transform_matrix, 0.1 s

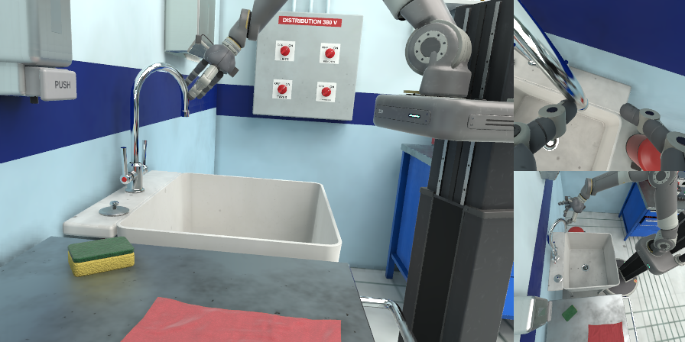R 563 -473 586, 61 -3 -79, -5 -100 0, 52, tips 0 -40 175, 30 123 158, 0 36 178, -30 123 158. Camera 697 801 620, -27 -94 -21, -96 26 6
matrix: 0.789 -0.052 0.612 0.563 -0.042 -0.999 -0.031 -0.473 0.612 -0.001 -0.791 0.586; gripper: 0.052; thumb: 0.000 -0.040 0.175; index: 0.030 0.123 0.158; middle: 0.000 0.036 0.178; ring: -0.030 0.123 0.158

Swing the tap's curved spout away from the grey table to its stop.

matrix: 0.787 -0.056 0.614 0.569 -0.044 -0.998 -0.035 -0.475 0.615 0.001 -0.789 0.585; gripper: 0.065; thumb: 0.000 -0.047 0.177; index: 0.030 0.125 0.157; middle: 0.000 0.041 0.178; ring: -0.030 0.125 0.157
